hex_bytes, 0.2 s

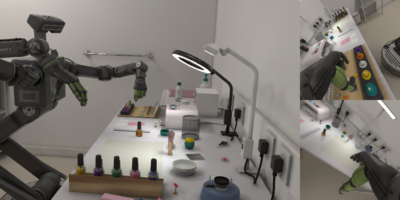R -296 252 1115, 0 100 0, 100 0 -9, 96, tips 15 -12 123, 21 106 124, 4 106 125, -13 107 122, -28 104 102. L -76 390 1798, -14 99 -2, -11 0 99, 31, tips 16 -16 109, 15 -79 111, 7 -44 74, -10 -41 65, -21 -39 59. Base. Camera 455, 1 21 98, 100 -3 0

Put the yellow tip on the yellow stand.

7FF8048028008008000008008008008008008008008008008008008008008008007AE8148BF802832853D4D80D7967F78048597F9800800800800800800800800800800800800
